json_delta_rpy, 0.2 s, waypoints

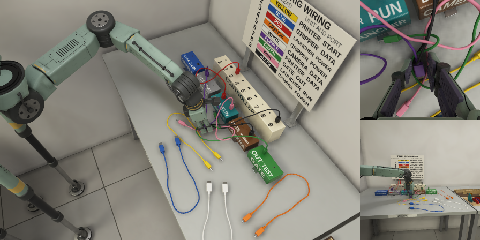R 807 -137 31, 32 -8 -94, -24 -97 0, 28. Base. Camera 523 -655 896, 19 54 -82, 94 -33 0

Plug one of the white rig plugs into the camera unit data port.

{"arm": {"position": {"x": 0.6, "y": 0.1, "z": 1.1}, "rotation": {"roll": 0.0, "pitch": -0.1, "yaw": 0.0}, "grip": 0.00}}
